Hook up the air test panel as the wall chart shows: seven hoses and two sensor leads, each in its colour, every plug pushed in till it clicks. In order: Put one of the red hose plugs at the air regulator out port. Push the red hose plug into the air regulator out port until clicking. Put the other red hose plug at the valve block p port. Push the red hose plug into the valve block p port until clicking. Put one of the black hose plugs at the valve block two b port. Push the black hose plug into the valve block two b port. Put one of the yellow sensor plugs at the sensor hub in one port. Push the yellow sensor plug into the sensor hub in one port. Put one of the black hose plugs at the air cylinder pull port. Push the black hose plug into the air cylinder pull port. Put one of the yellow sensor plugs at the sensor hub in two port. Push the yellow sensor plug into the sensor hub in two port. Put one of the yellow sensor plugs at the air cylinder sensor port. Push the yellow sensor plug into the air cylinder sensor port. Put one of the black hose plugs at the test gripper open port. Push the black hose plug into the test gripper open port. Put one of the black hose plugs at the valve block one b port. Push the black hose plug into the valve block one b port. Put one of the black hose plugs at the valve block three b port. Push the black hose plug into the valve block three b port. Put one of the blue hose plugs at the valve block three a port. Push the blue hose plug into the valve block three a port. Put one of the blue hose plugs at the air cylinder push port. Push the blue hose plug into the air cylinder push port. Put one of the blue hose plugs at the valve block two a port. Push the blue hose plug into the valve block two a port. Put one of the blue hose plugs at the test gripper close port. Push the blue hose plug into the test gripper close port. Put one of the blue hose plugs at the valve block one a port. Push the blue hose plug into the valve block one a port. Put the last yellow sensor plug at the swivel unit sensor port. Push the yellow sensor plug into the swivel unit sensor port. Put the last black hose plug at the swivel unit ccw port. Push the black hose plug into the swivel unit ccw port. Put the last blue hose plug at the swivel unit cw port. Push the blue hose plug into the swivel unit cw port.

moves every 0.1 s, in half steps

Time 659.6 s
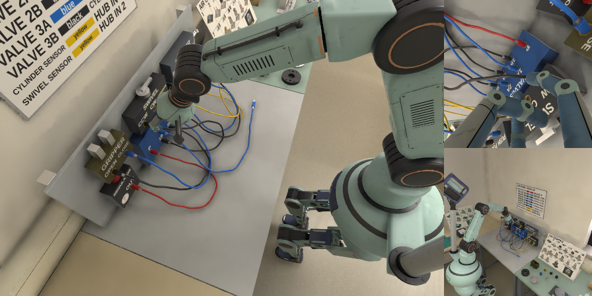C559 R466641355461591516416458534032t500529603i519511647m482511647e569555335

R592470513499524499500
R597482530497532497500
R596496544499538496500
R592506551499538496500
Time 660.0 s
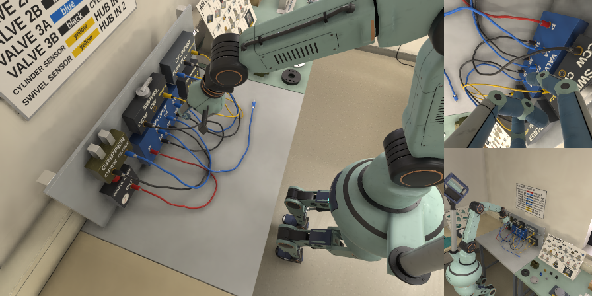C559 R486638362467591523426460554032t500529603i518511647m482511647e584546334

R587512558499538496500
R586516562499538496500
R584520564499538496500
R581520564497538497500
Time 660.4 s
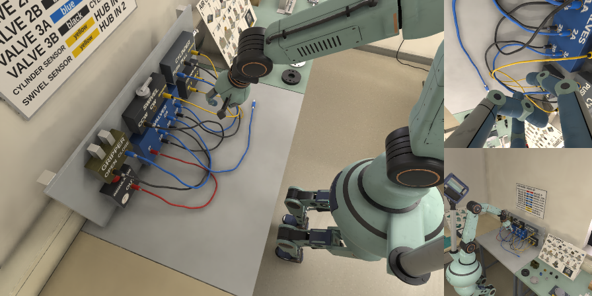C559 R503641374475592529441462571032t500529603i518511647m482511647e592543334

R581520564497536497500
R583520565500536497500
R581520567500538497500
R581522567497538497500
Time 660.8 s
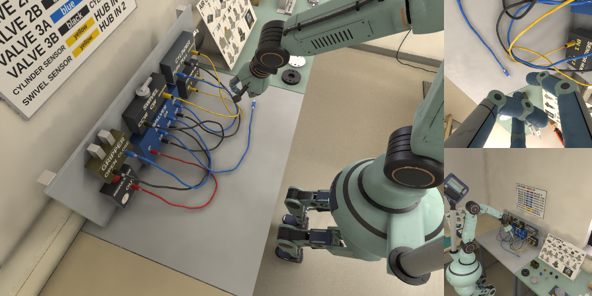C559 R523646390486593533465464586032t500529603i518511647m482511647e596542334

R575530566497538497500
R568540568499538499500
R557556567499536499500
R544572565499536499500
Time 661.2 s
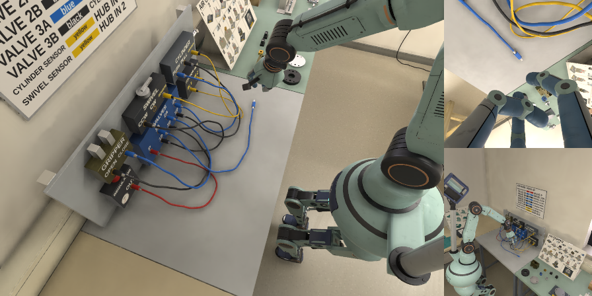C559 R535654403494594534486466593032t500529603i518511647m482511647e593544339

R522586559499538499500
R502592550499536499500
R487590536500532500500
R479580525500528500500
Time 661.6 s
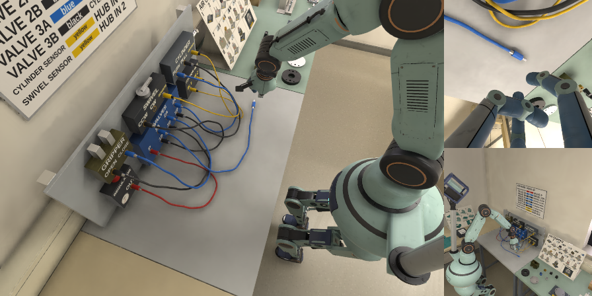C559 R537675414505595532513468594032t500529603i518511647m482511647e580552352

R480560516500516500500
R485542511
R493520504501500501500
hold
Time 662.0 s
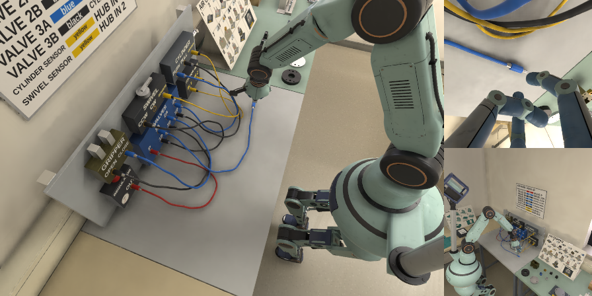C559 R535683416507595532518468593032t500529603i518511647m482511647e573558357

R499500501
hold
R500504500500502500500
R494518497500504500500
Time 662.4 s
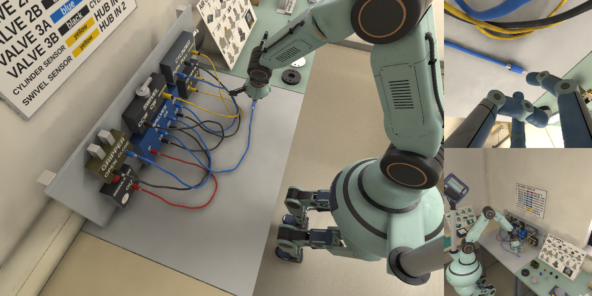C559 R534683416507595532519467593032t500529603i518511647m482511647e573558357

R490532495500506500500
R493540498
R496538498500502500500
R499532499
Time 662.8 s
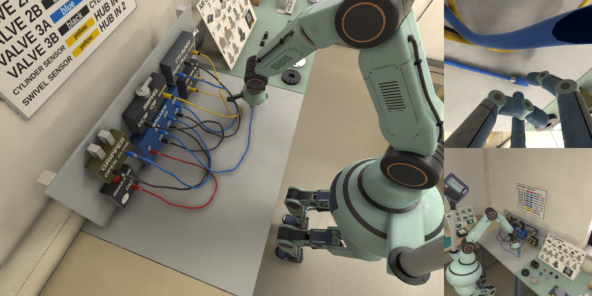C559 R533691416508595532521467592032t500529603i518511647m482511647e568563360

R500524500
R500514500
R500508500
hold
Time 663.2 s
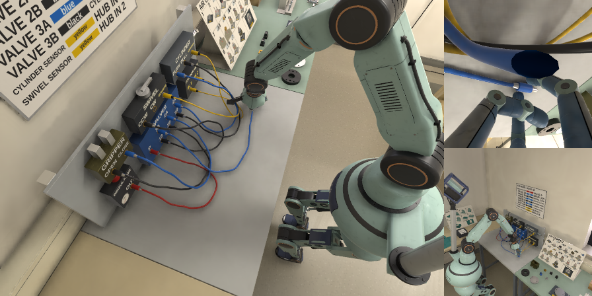C559 R533694416508595532521467592032t500529603i518511647m482511647e566565361

hold
hold
Ri492495500m508495500
Ri482489490m518489490
Ri482489490m518489490
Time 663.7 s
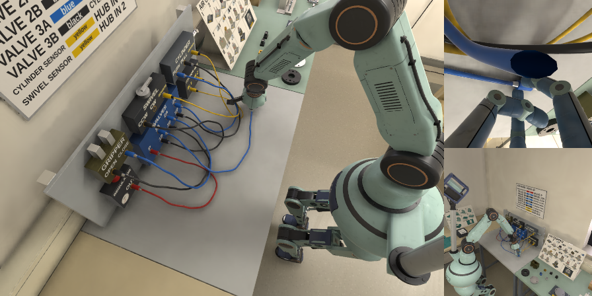C559 R533694416508595532521467592020t500529603i512504645m489504645e566565362

Ri483490489m517490489
Ri481495488m519495488
Ri480498488m520498488
hold
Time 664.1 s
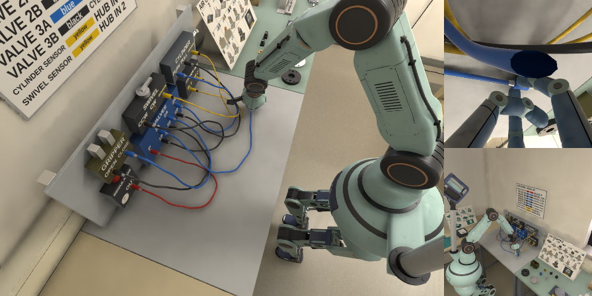C559 R533694416508595532521467592018t500529603i511501643m489500643e566565362

Rt500499499i480499489
hold
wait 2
R514484495
R530462488
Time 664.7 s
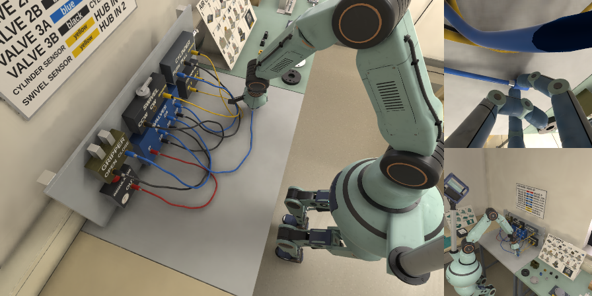C559 R535692415508595532521467592017t500528602i511501643m489500643e567564361

R546442479500490500500
R555430474500480500500
R555420465500472500500
R547416454499466499500
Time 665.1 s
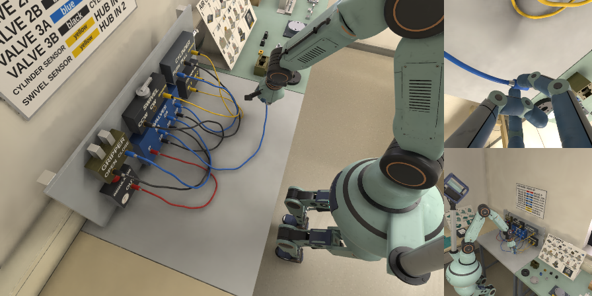C559 R546676409501594533506467594017t500528602i511501643m489500643e581551351

R525422436499464499500
R500434421499464499500
R481444412499464499500
R469452406499462499500
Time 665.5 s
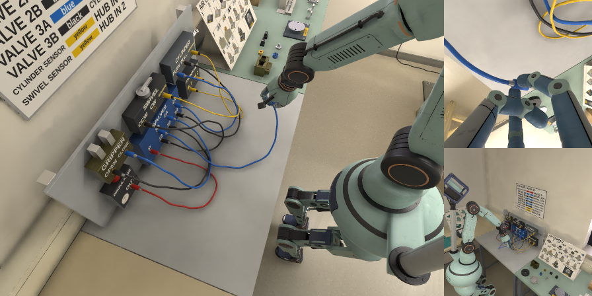C559 R545662391493594532480467592017t500528602i511501643m489500643e597542335

R464460402499462499500
R462466404499464499500
R449466410497464500500
R436468420497462500500
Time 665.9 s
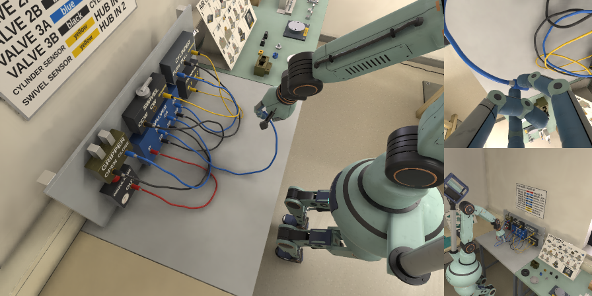C559 R536654372485594529456467583017t500528602i511501643m489500643e608540329

R419470436497462500500
R405474457497462500500
R395480478497464500500
R391484495500464500500
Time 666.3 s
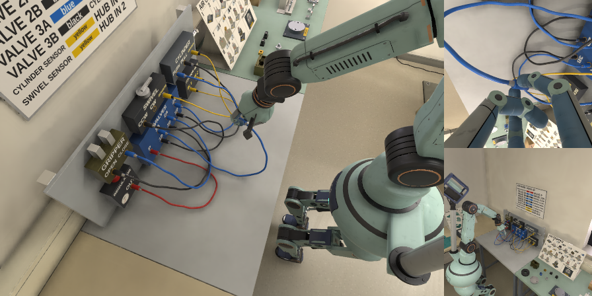C559 R519650364479595524437468571017t500528602i511501643m489500643e602541331

R389486505500462500500
R391490509499462501500
R391494514499462501500
R390496517499462501500
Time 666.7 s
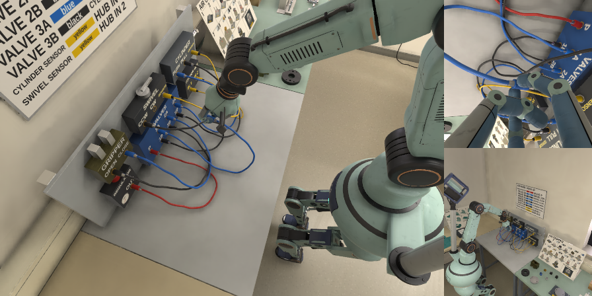C559 R492647365473595516418469548017t500528602i511501643m489500643e586546335

R389496519500464503500
R393498520500470503500
R403502519501482501500
R414502517
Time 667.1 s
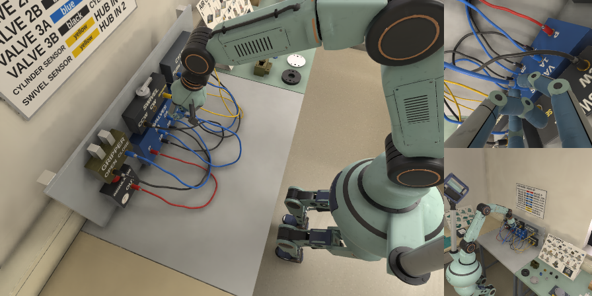C559 R470647369471595511411469532017t500528602i511501643m489500643e569555340

R434502512
R454502510
R477500505
R493500501
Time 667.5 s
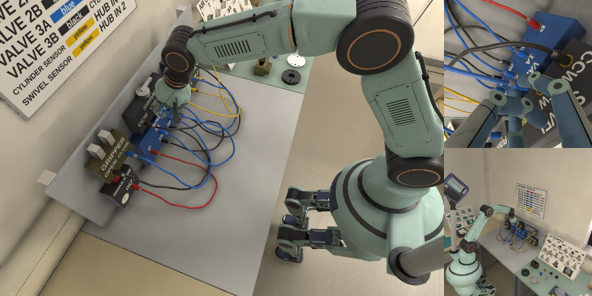C559 R462647370470595511411468532017t500528602i511501643m489500643e561562342

hold
hold
hold
hold
hold
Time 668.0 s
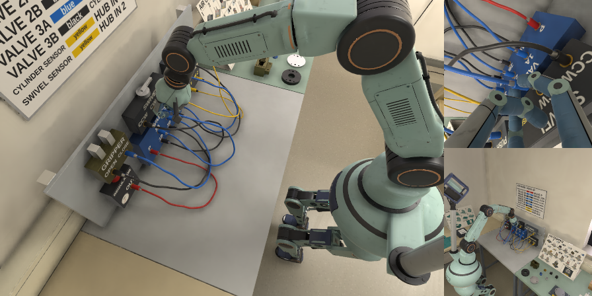C559 R462647370470595511411468532017t500528602i511501643m489500643e561561342

R496498501
R491498503
R490498504
R490498504
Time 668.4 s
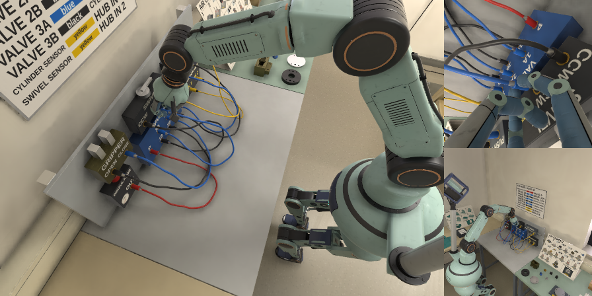C559 R460647371470595511411468532017t500528602i511501643m489500643e560562342

R490498504
R490500504
R490502504
R490500504
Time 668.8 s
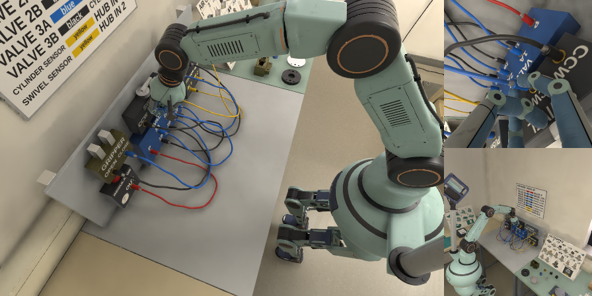C559 R458647372470595511411468532017t500528602i511500643m489500643e558564343

R490500504500500503500
R490500504503500506500
R490500504503500509500
R493500501504500510500
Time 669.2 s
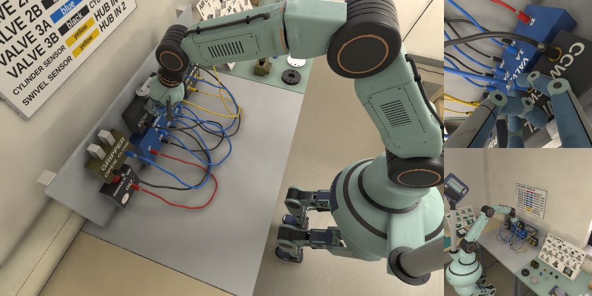C559 R457647372466593512412464532017t500528602i511499643m489499642e558564343

R499500501504500510500
R504500499503500509500
R506500497503500506500
hold
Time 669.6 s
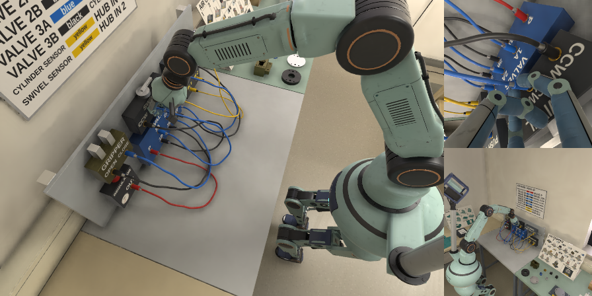C559 R457647372461591514414459531017t500528602i511501643m489500643e561562342

hold
hold
hold
Rt500501501i508505499m492505499
Rt500500499
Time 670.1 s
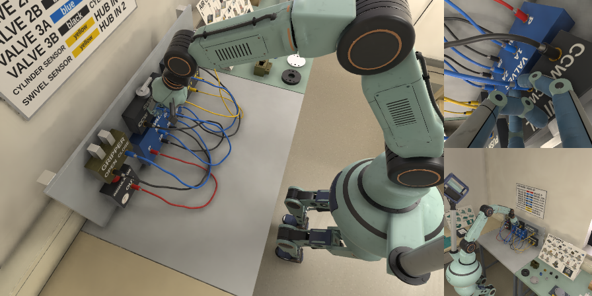C559 R457647372461591514414459531020t500528602i513503642m487502641e561561342

Ri509505499m491505499
Ri508506501m491506501
Ri502504503m498504503
Ri498502504m503502504
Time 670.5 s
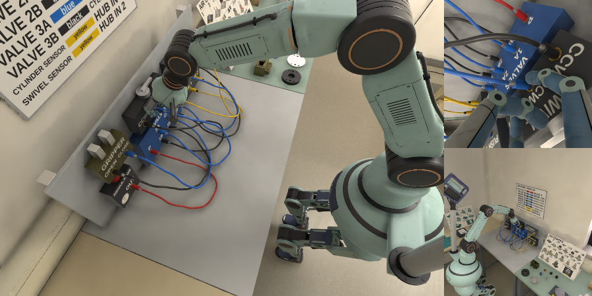C559 R457647372461591514414459531033t500528601i521509644m479509643e561561342

Rt500500501i496501503
Ri496500502m503500502
Rt500501501
Rm501501501
hold
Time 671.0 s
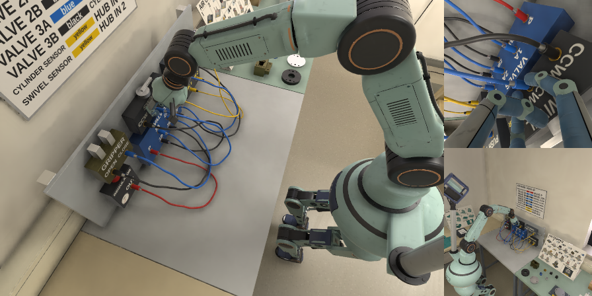C559 R457647372461591514414459531029t500529602i517509647m483509646e561561342

hold
R513504496
R523506492
R523504492
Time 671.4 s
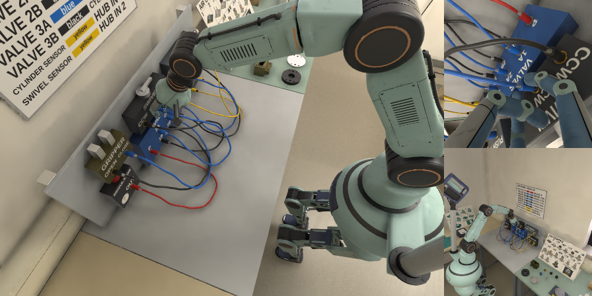C559 R460647371461591514414458531029t500529602i517509647m483510647e563560341

R516502493
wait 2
R500500500
hold
Ri491496500m508495500
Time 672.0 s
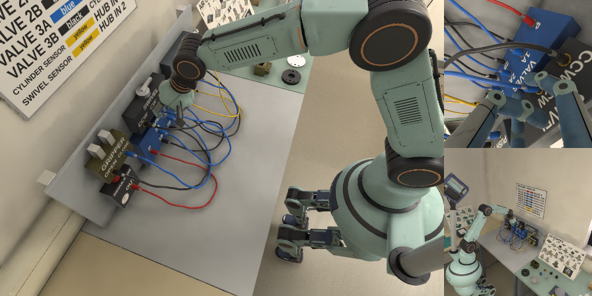C559 R462648370461591514414459531029t500529602i517509647m483510647e564559341

Ri490495499m510494499
Ri490495499m510494499
Ri493496498m507496498
Ri489494496m510495496
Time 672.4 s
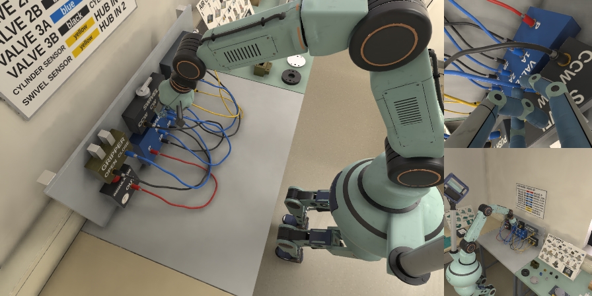C559 R462648370461591514414458531018t500529602i510505648m490505647e564559341

Ri485493493m514494493
Rt500499499i483493491m517493492
Ri481493488m519494490
Ri480494488m521495488
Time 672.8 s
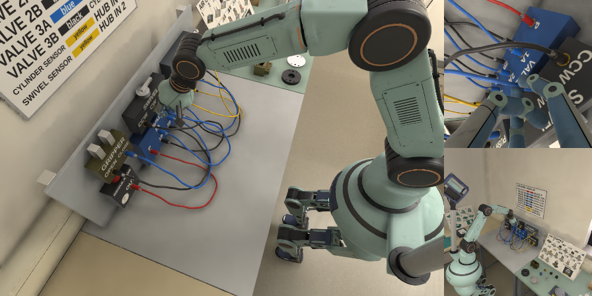C559 R461648370461591514414458531015t500528601i509503648m491503648e564559341

Ri479496488m521496488
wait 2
R499500501
R493500504
R486502505
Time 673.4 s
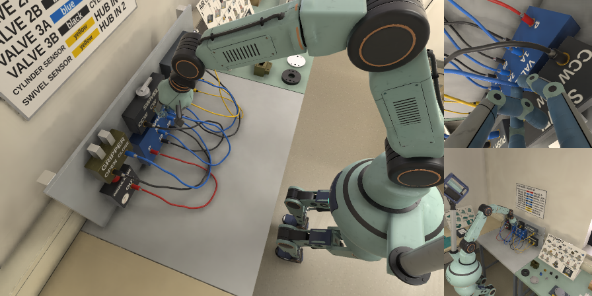C559 R461647371461591514414459531015t500528601i509502647m491503647e564559341

R481502506
R478500509
R478500509t500500499i493509499m506509499
R478500509i492514499m507514499
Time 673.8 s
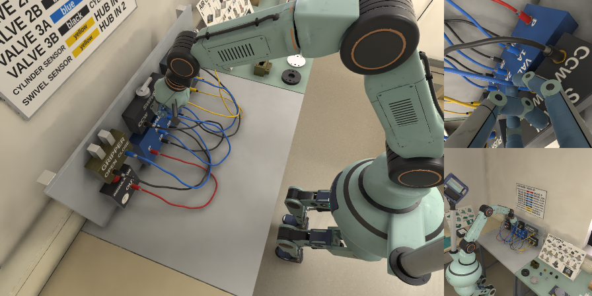C559 R459647371462591514414459531017t500528601i509494645m491494645e561561342

R478500509i493514500m506515500
R478500509t500500501i493514500
Ri492514500m507514501
R483502508t500501502i492514502m507514503
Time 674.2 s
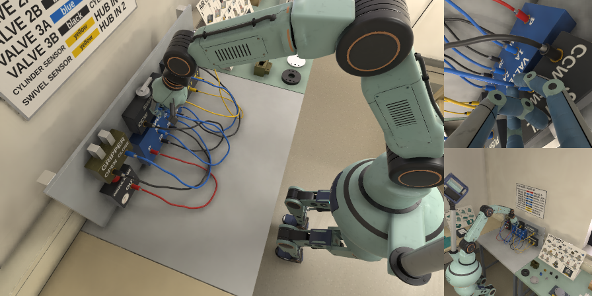C559 R457647372462591514414460531016t500528601i510496644m491496644e560562342

R484502507
R491502505
R501504501
R511504498
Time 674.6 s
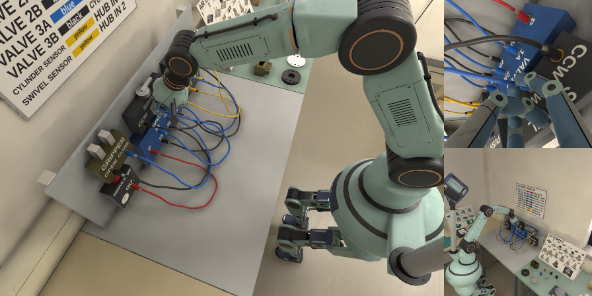C559 R458647371462591514414459531016t500529602i510499647m491499646e561561342

R517502495
R510502496
Rt500499499i491495494m505495495
Rm505492494
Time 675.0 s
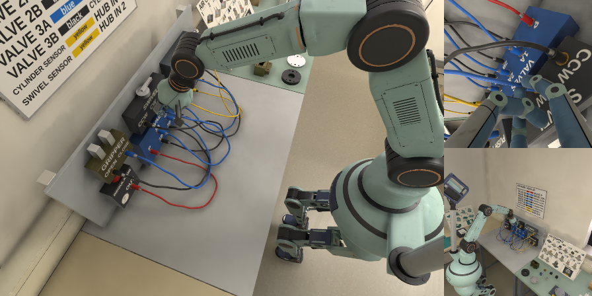C559 R461647371461591514414459531020t500529602i510508649m491508649e564559341

hold
Rt500500501i504503499m496502498
Ri507507499m492506499
Ri507507499m492508500
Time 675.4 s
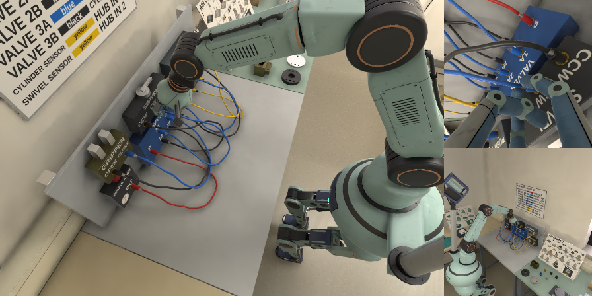C559 R460647371461591514414459531020t500528602i511507647m489506646e564559341

Ri508506501m493506502
Rt500500498i504501501m497502501
Ri501499501m499499501
Ri500498500
Rm500499500
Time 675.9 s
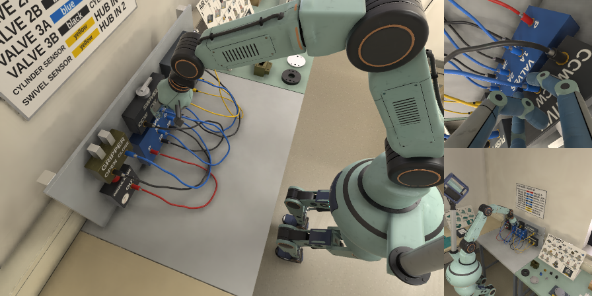C559 R461647371461591514414459531031t500528601i518511647m482511647e564559341

Rt500500501
hold
Rt500500502
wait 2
R514482495
R529462490499500499500
R546444485497500497500
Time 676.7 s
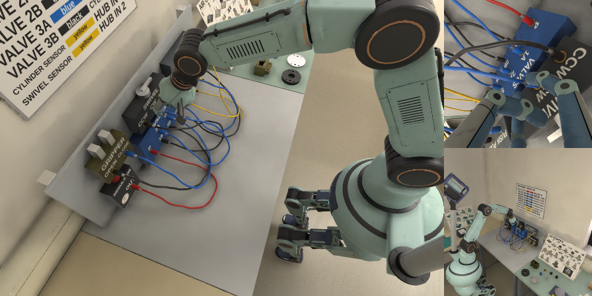C559 R463645370461591514414459531031t500528603i518511647m482511647e567556340

R557434479499500496500
R569428474499500496500
R575428472497500494500
R579432470499500493500
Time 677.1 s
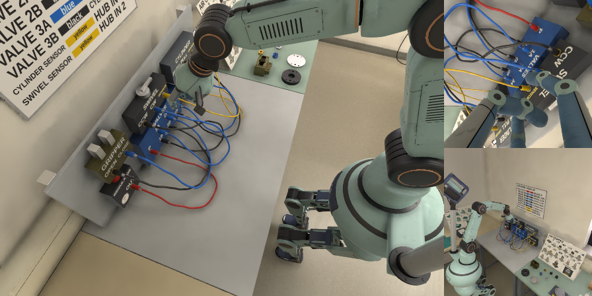C559 R478629365463592513413461531031t500528603i518511647m482511647e582548336

R582436470499500493500
R583438469497500494500
R582440470497500494500
R576444473497500494500
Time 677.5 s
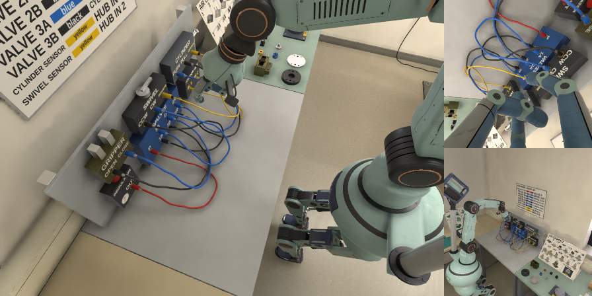C559 R493617359466593512412464532031t500528603i518511647m482511647e600541331

R566452477497500494500
R549466482
R534476487499500496500
R517486492
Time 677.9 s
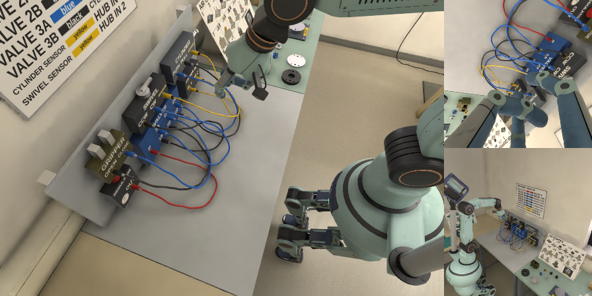C559 R507607354469594511411467532031t500528603i518511647m482511647e611539329

hold
hold
hold
Rt500496512i511506500m489506500
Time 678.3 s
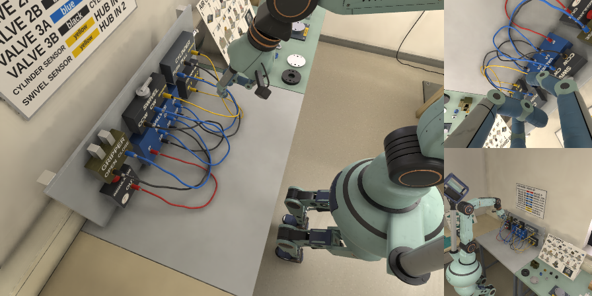C559 R508607354469595511411467532031t500528603i518511647m482511647e611539329

Rt500483528i514508501m486508501
Rt500479530i520512504m480511504
Rt500483516i520512502m480512502
Rt500480513i521512501m479512501
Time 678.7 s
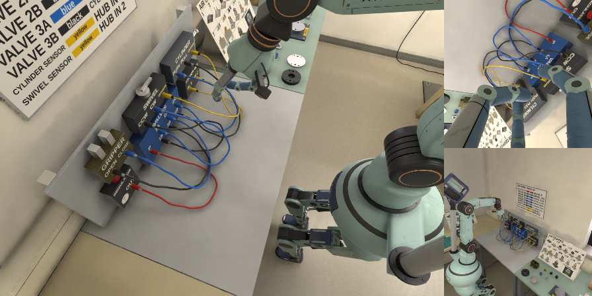C559 R508607354469595511411468532049t500509633i538522650m462522650e611539329

Rt500469517i521512498m479512498
Rt500467516i517509498m484509498
Rt500463512i513507498m488507498
Rt500461506i509505499m491505499
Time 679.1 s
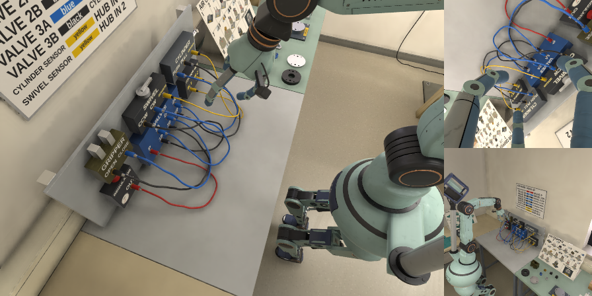C559 R508607354469595511411468532095t500471652i560534649m441534648e611539329

Rt500461500i507504499m493504499
Rt500469495i507504499m494504499
Rt500471492i506504499m494504499
Rm495503499
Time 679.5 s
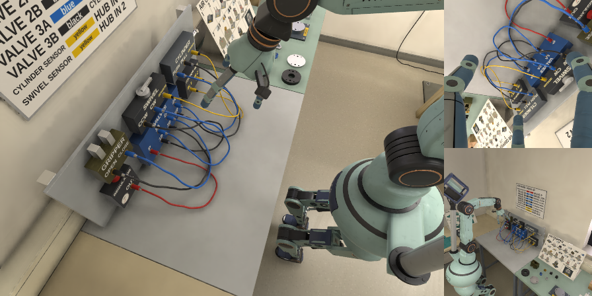C559 R508607354469595511411468532139t500426650i570540647m432540647e611539329

Rt500490496
Rt500499499
hold
hold
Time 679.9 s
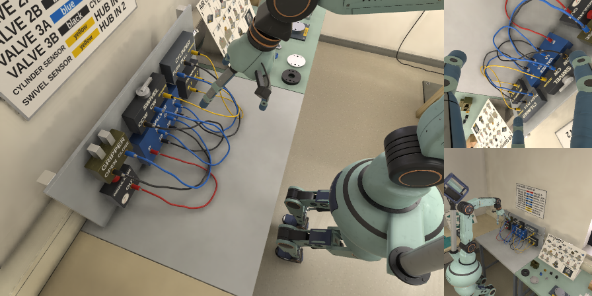C559 R508607354469595511411468532142t500417646i571541647m429541647e611539329

hold
hold
hold
hold
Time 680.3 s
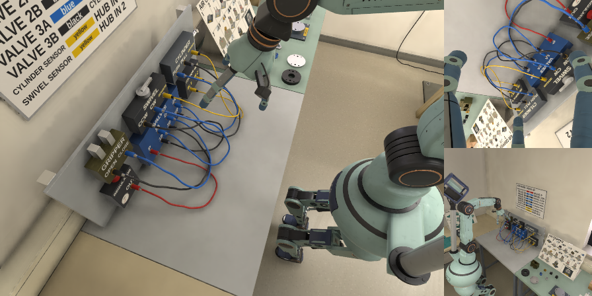C559 R508607354469595511411468532142t500418646i571541647m429541647e611539329

hold
hold
hold
hold
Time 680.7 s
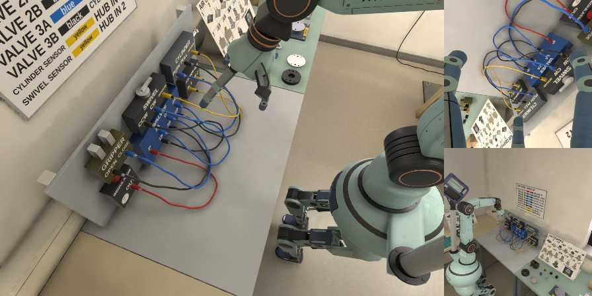C559 R508607354469595511411468532142t500418646i571541647m429541647e611539329

done
